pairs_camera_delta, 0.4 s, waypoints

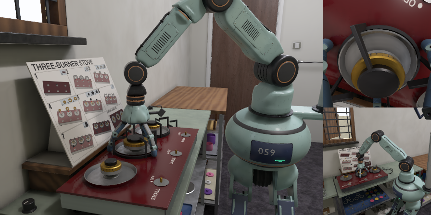R -86 133 869, -1 97 22, -26 22 -94, 142, tips 0 -89 142, 77 45 142, -77 45 143. Base. Camera 408, 0 -97 -23

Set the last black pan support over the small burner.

position x=+0 y=-17 z=-2 thumb thumb_x=+0 thumb_y=+0 thumb_z=+0 index index_x=+0 index_y=+0 index_z=+0 middle middle_x=-1 middle_y=+0 middle_z=+0
